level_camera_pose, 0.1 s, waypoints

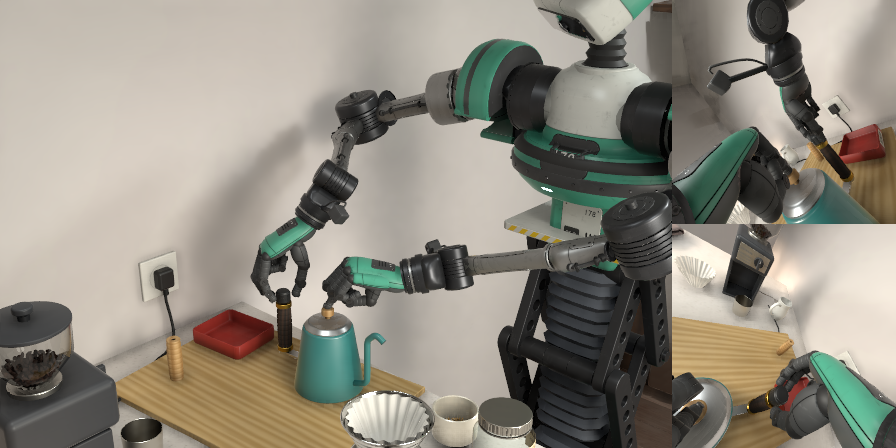R -103 648 1323, 1 100 -1, -97 1 -23, 28, tips 15 25 124, 24 69 125, 6 68 125, -10 40 65, -22 40 58. L -16 639 1251, -65 76 4, 76 65 -5, 0, tips 21 -44 80, 17 -51 125, 6 -44 75, -10 -40 66, -22 -39 60. Base. Camera 811, 0 37 93, 100 1 0
R474662581501600499403501477028t500500500i500500500m500500500r500500500l500500500 L496660563435576504576565495000t500500500i500500500m500500500r500500500l500500500 B500500500

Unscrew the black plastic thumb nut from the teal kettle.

R474662580500600500402500522029t500501500i500499500l501499502 L496662562436576504576564495000t500499500i500500499m500500501r500500501
